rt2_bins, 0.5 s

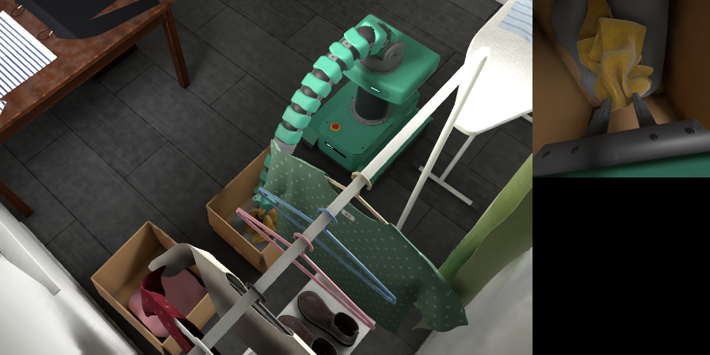R 729 -38 193, 27 0 -96, 0 100 0, 39. Camera 1385 691 2321, -33 -34 -88, -68 73 -3

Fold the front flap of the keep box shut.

0 128 128 137 128 128 128 166
